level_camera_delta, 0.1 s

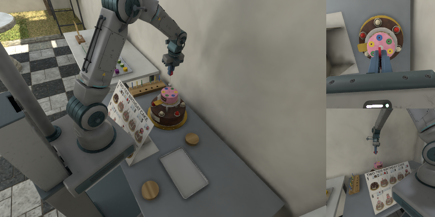R 72 539 850, -7 99 14, 88 -1 48, 4. Base. Camera 882, 4 70 71, 100 -6 0

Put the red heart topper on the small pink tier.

R508514487499493500501 B500500500
